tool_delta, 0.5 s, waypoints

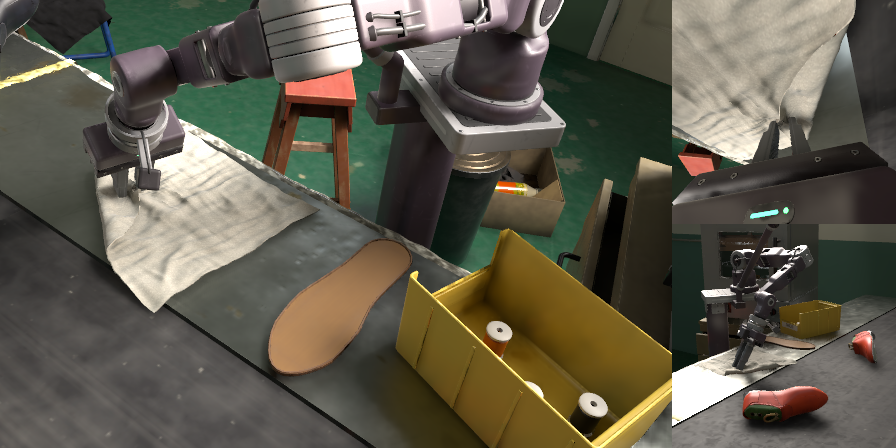R -221 581 746, -21 88 42, -83 7 -56, 19. Camera 1380, 7 64 77, 99 -11 0

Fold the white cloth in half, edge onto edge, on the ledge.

R499507500497500502484
